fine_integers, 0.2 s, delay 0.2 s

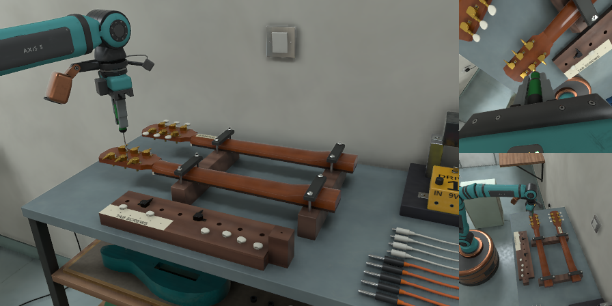R 724 -194 195, 0 1 -100, -58 -82 -1, 20. Base. Camera -72 -845 555, 83 37 -42, 39 -92 -4
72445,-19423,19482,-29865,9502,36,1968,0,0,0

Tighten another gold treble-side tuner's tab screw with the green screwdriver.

72459,-19417,19090,-29869,9511,35,40,-20,-4,1
